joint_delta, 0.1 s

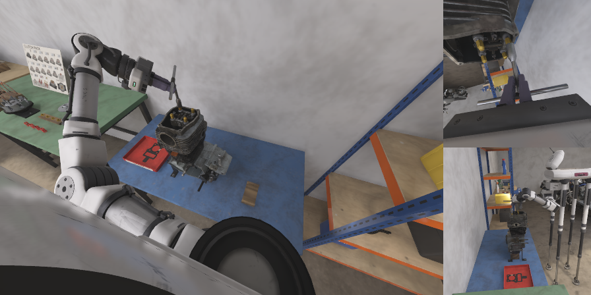R joints -90 86 55 70 -130 -101 -108, 639 371 533, 45 -71 -55, 88 44 16, 9. Torso joints 668. Base. Head 21 50. Camera 241 28 796, 60 23 -76, 36 -93 0

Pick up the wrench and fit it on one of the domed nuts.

R488493497521500507496491 T499 B500500500 E501500
